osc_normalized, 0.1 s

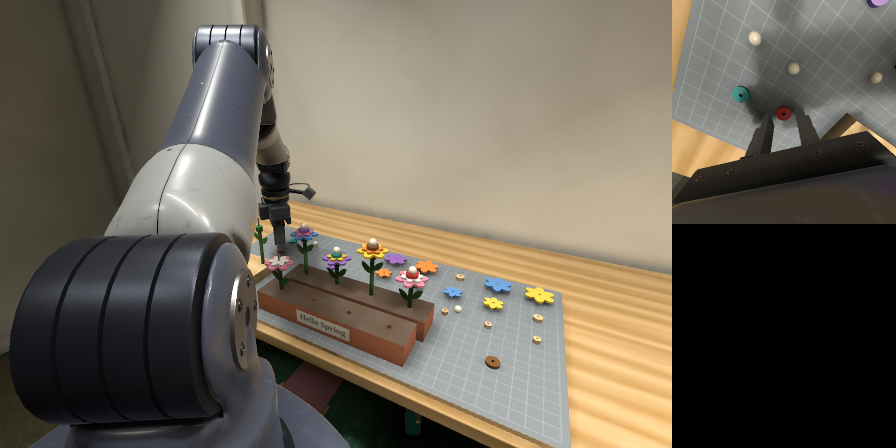R 566 334 34, -1 0 -100, -65 -76 0, 33. Base. Camera -31 -192 421, 79 47 -39, 50 -86 -1

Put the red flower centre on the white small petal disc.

[0.000, -0.003, -0.020, 0.000, 0.000, 0.000, 0.40, 0.000, 0.000, 0.000]
